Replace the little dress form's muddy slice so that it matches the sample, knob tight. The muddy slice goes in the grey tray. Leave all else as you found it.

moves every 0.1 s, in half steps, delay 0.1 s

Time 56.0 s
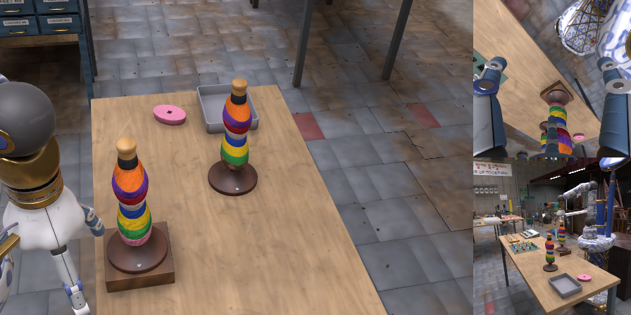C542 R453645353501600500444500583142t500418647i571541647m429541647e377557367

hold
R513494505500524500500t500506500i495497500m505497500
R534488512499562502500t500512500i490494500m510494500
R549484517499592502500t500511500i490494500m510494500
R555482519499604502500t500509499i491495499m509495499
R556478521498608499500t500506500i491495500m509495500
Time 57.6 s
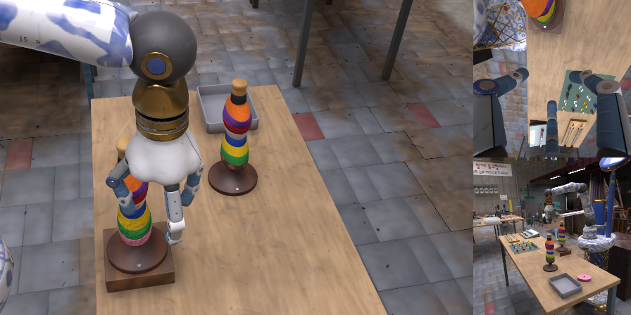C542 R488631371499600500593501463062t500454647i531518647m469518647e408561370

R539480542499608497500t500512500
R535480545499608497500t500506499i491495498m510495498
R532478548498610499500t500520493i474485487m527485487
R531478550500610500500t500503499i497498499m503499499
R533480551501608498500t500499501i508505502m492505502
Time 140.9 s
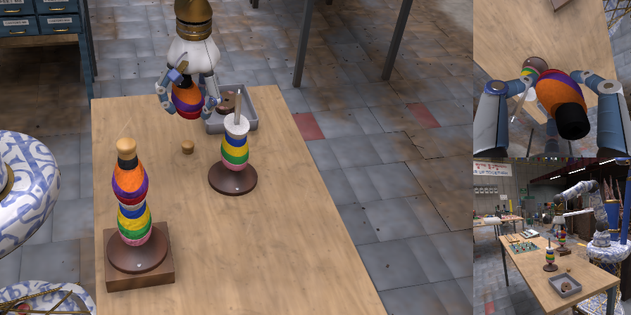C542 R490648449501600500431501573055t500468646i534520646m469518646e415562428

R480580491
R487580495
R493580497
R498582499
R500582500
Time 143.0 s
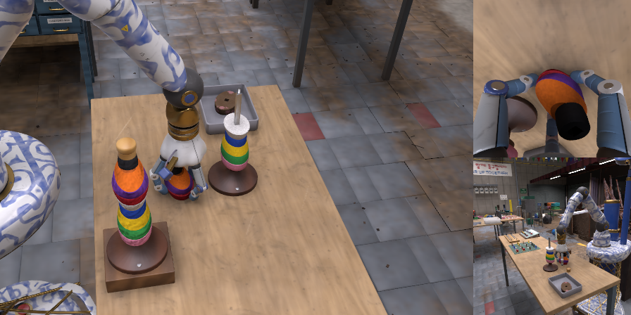C542 R486698447500600500433500574056t500468646i535520647m468518646e437574430

Rt500497500i501501500m499501500
R500500500500498500500t500497500i502501500m498502500
Rt500493500i505503500m495504500
Rt500489501i509506500m491507501
Rt500490501i508505500m490507501
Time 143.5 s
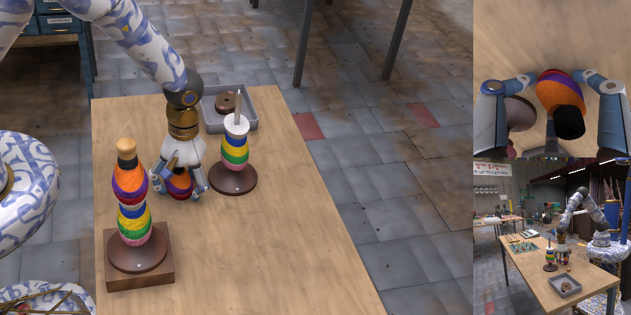C542 R486698447500600500431500573066t500462646i539522647m464520646e437574429

Rt500493500i504502500m491506500
Rt500498500i499499500
R497494503500490500500t500495500i501500500m492505500
R492482508500478500500t500501500i499500500m495503500
R491474511500470500500t500507500i495497500m506496500
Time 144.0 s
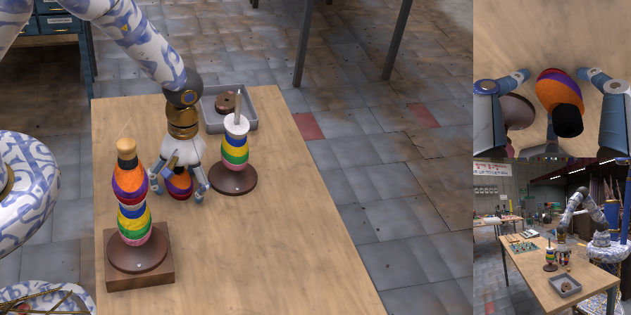C542 R486698447500600500428500569086t500452647i544525647m453528646e437573429

R491472511500466500500t500512500i490494500m510494500
R494480508499474502500t500512500i490494500m510494500
Rt500512500i489494500m510494500
R499498502500498500500t500512500i489494500m510494500
Rt500503500i496498500m510494500
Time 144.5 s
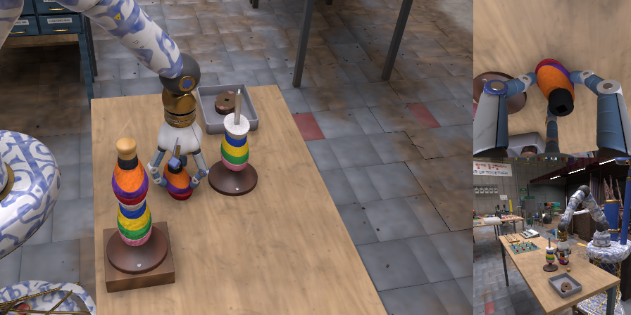C542 R485693450500600500416500554059t500467647i533520647m464521647e433571428

Rt500502499i498498499m501500500
Rt500506498i493495498m504498499
Rt500510496i489493496m508496497
Rt500512497i486491496m511494497
R500496500
R501494498500504500500t500510497i487491496m510495497
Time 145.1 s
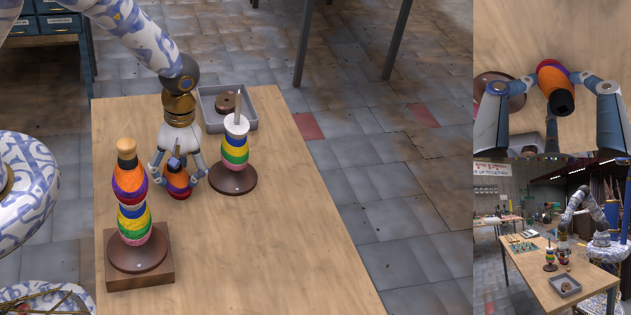C542 R484693450500600500416500554055t500469647i532519647m467519646e433571428

R504494495500510500500
R505498493500514500500
R508500492500516500500
R507502494500512500500i488490496m510497498
R503502497500506500500
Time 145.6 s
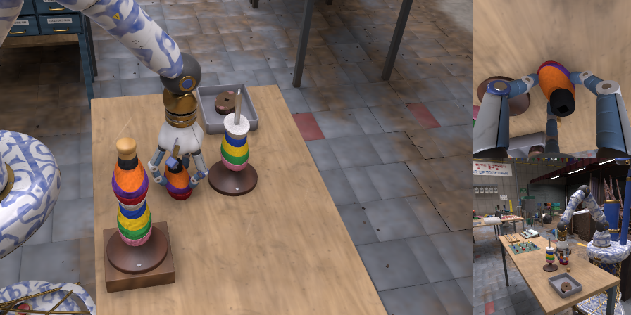C542 R485692448500600500421500561054t500470647i532520647m467518646e433571428

R500504500
hold
hold
Rt500508497i488491496
R500502500500504500500t500504499i494496499m504498499
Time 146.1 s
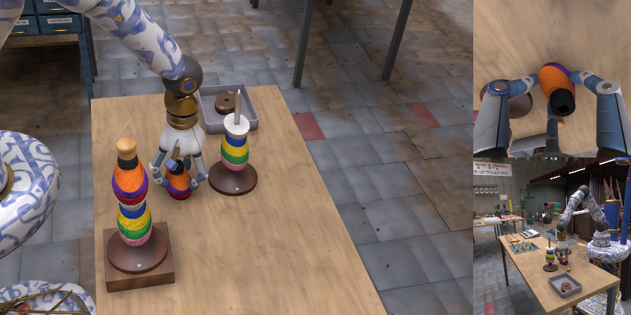C542 R486693448500600500422500563054t500470647i533519647m468519646e433571428

R501502498500506500500t500499500i500500501m499500500
R501500498500502500500i501501500m499501500
R500498500500496500500t500499500i501501500m498501500
R500488500t500498500i502501500m498501500
R498476499t500501500i499499499m502499500
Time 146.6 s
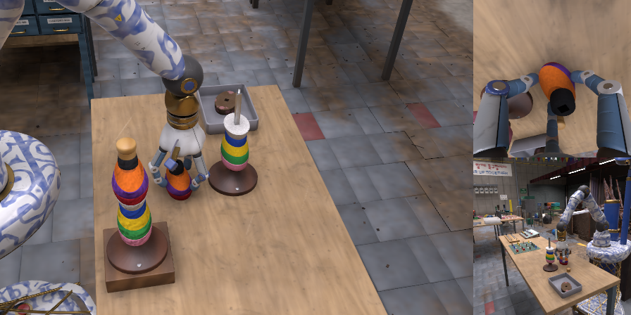C542 R486692448500600500423500564059t500468647i535521647m466520646e433571428

R496468500t500501500m507496501
R490466502t500501500m510494501
R486470503m510494500
R484476502m511493500
Rm511493500
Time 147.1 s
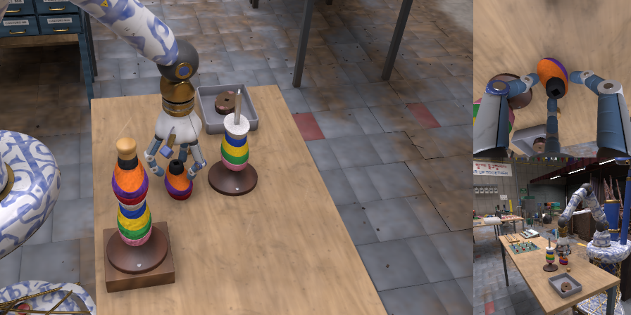C542 R484685448500600500423500563050t500468647i534520646m476514647e428568428

Rm511494500
R500500500t500505499i496497499m502499498
Rt500503500i499499500m502499499
Rt500507500i494496500m503498500
Rt500511501i491495501m503498501
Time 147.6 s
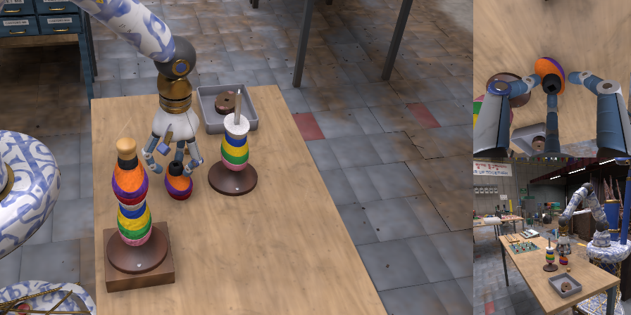C542 R483684448500600500423500564039t500472646i532518646m485509646e426567428

Rt500512500i490494500
Rt500506500i490494500
Rt500497499i489494500
Rt500505498i498499499m505496498
Rt500510497i495497497m509494496
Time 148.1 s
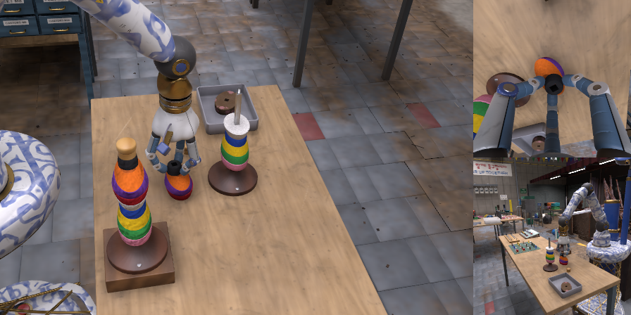C542 R483684448500600500423500564026t500478647i522513648m486508648e426567428

Rt500514495i492495495m513493493
Rt500509496i493495496m509495495
Rt500508497m509494495
Ri492494496
R500496500
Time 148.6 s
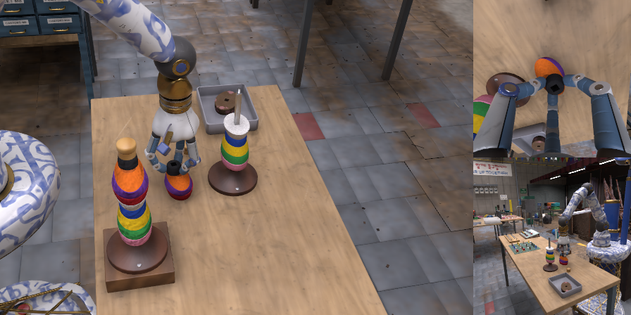C542 R483684448500600500423500564024t500481647i523514646m488508647e426567428

R500494500
R504494502500502500500m509493495
R507496503500504500500
R507500503500504500500t500509496i491494496
R507502503500504500500
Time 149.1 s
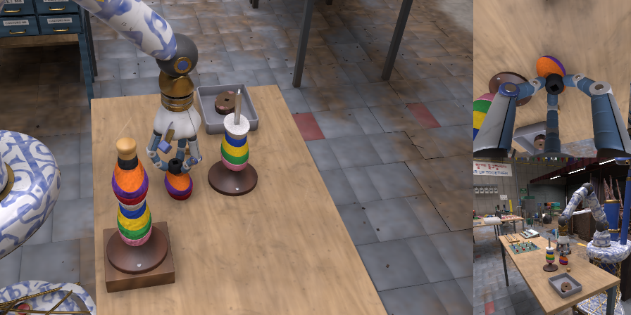C542 R484683449500600500424500565024t500481647i523513646m488508647e426567428

R506502502500504500500m510493494
R504502502
R500502500t500510496
R500502500i490493496
R500502500m511493494
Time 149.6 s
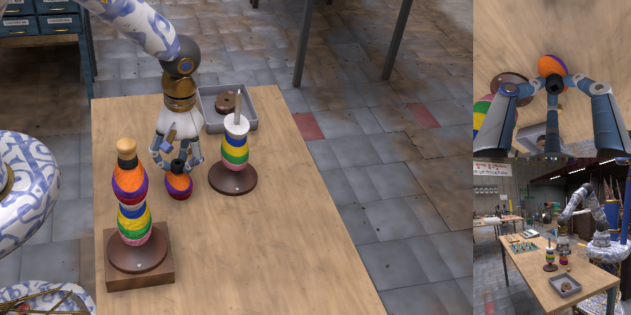C542 R485684449500600500425500566024t500481647i523514646m488508647e427567428

Rm511492494
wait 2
Rt500505498i495496498m506496497
Rt500501500i499500500m501500500
Rt500499500i501500500m499500500
Rt500498500i501501500m499501500
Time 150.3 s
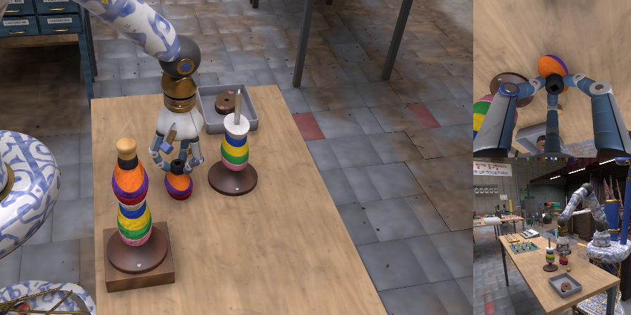C542 R485684449500600500425500566025t500480647i524514646m487508647e427567428

Rt500498500i502501500m498501500
Rt500497500i502501500m498501500
Rt500491500i507504500m489506500
Rt500487499i512506500m484508499
Rt500484499i515509500m481510499
Rt500483500i516509500m482510500
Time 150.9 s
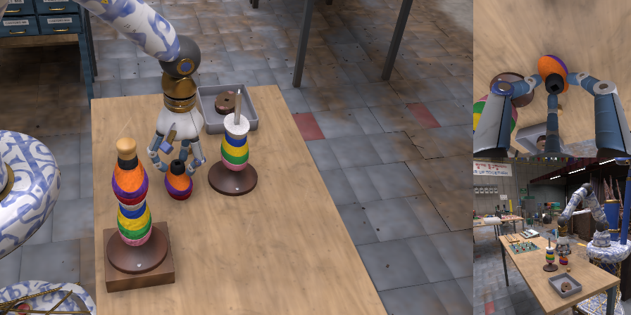C542 R485684449500600500425500566044t500471647i531518647m478513647e427567428

Rt500484500i515508500m484509500
Ri509505500
Ri503502500
Ri498499500
Ri497498500
